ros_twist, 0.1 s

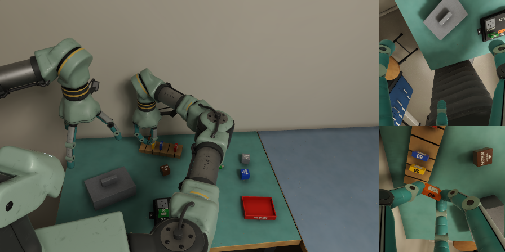R 609 -279 99, 0 0 -100, -81 59 0, 16, tips 0 -37 146, 5 2 147, -5 2 147. L 444 -86 293, 0 0 -100, 0 -100 0, 142, tips 0 82 147, 71 -41 147, -71 -41 147. Camera -220 -122 903, 71 -26 -66, -30 -95 6

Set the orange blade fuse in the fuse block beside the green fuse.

right_twist: {linear: {x: -0.235, y: -0.014, z: 0.022}, angular: {x: 0.03, y: 0.05, z: -1.02}}
right_gripper: {position: 0.032}
right_thumb: {thumb_x: 0.000, thumb_y: 0.031, thumb_z: -0.010}
right_index: {index_x: -0.030, index_y: -0.010, index_z: -0.030}
right_middle: {middle_x: 0.021, middle_y: -0.020, middle_z: -0.030}
left_twist: {linear: {x: 0.000, y: 0.000, z: 0.000}, angular: {x: 0.00, y: 0.00, z: 0.00}}
left_gripper: {position: 0.142}
left_thumb: {thumb_x: 0.000, thumb_y: 0.000, thumb_z: 0.000}
left_index: {index_x: 0.000, index_y: 0.000, index_z: 0.000}
left_middle: {middle_x: 0.000, middle_y: 0.000, middle_z: 0.000}
